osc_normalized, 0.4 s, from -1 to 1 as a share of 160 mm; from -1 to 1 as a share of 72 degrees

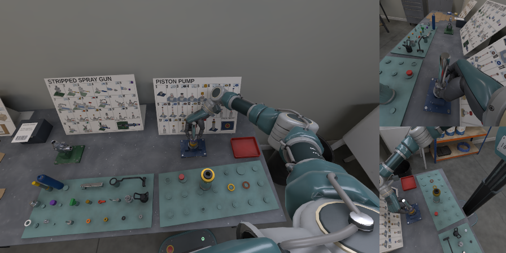R 514 -143 117, -47 18 -86, 37 93 -1, 16, tips 15 24 124, 15 67 126, 7 44 70, -10 41 62, -21 40 56. Base. Head -15 55. Camera 124 -23 783, 55 -15 -82, -26 -97 0

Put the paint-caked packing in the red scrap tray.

[0.002, 0.001, 0.040, 0.000, 0.000, 0.000, 0.97, 0.000, 0.000, 0.000, 0.000, 0.000, 0.000, 0.000, 0.001, -0.009, 0.000, 0.004, -0.011, -0.002, 0.002, -0.006, 0.000, 0.000, 0.000, 0.000, 0.000]
